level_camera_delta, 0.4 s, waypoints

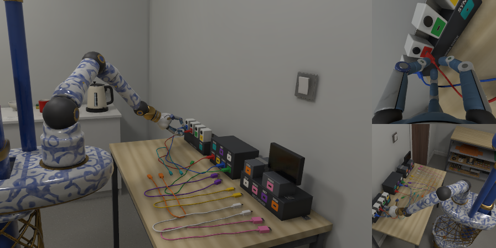R -3 460 1502, 82 50 27, -48 86 -15, 21, tips 0 -17 147, 17 10 146, -16 9 147. Base. Camera 547, 1 27 96, 100 -4 0

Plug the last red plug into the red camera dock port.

R498512501500505500484t500510500i494496500m508495500 B500500500
